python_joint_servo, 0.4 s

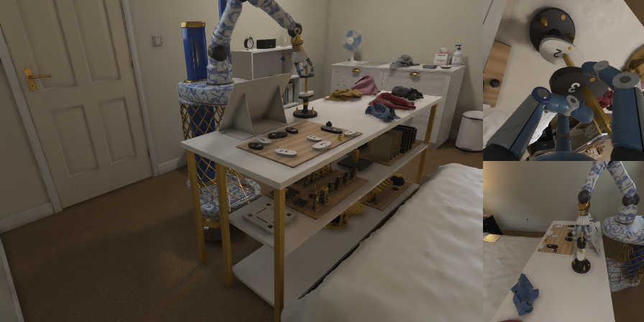R joints 6 33 54 113 -22 35 -33, 386 333 996, 0 32 -95, -1 95 32, 52, tips 0 28 103, 33 17 147, -32 17 147. Torso joints 582. Base. Camera 1458 -1053 1249, -70 59 -40, 66 75 -5
arm.servo_j([0.097, 0.577, 0.950, 1.981, -0.381, 0.603, -0.575])
arm.gripper.move(0.052)
arm.move_thumb(0.000, 0.028, 0.103)
arm.move_index(0.033, 0.017, 0.147)
arm.move_middle(-0.032, 0.017, 0.147)
torso.move(0.582)
base.move(0.000, 0.000, 0.000)

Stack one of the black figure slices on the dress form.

arm.servo_j([-0.052, 0.702, 0.754, 2.022, -0.510, 0.405, -0.502])
arm.gripper.move(0.037)
arm.move_thumb(0.000, 0.028, 0.102)
arm.move_index(0.016, 0.015, 0.143)
arm.move_middle(-0.016, 0.015, 0.143)
